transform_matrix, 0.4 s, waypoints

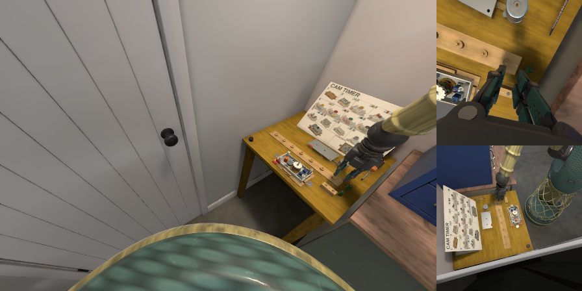R 567 -456 883, 4 -5 -100, -69 -72 1, 25. Camera 129 13 1413, 69 12 -72, 17 -98 0
matrix: 0.720 -0.693 0.037 0.567 -0.692 -0.721 -0.048 -0.456 0.060 0.010 -0.998 0.883; gripper: 0.025

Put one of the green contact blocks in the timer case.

matrix: 0.743 -0.670 -0.004 0.559 -0.670 -0.743 0.000 -0.516 -0.003 0.003 -1.000 0.864
